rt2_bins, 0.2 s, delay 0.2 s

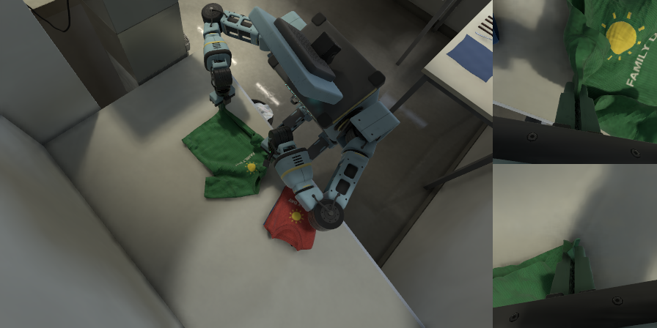R 363 -263 29, 1 0 -100, -99 -10 -1, 3. L 338 96 75, 0 -2 -100, 25 -97 2, 3. Base. Camera 751 385 1117, -28 -29 -92, -84 54 8

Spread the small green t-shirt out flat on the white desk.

0 128 128 128 127 129 128 245 128 128 128 128 127 129 254 128 128 128
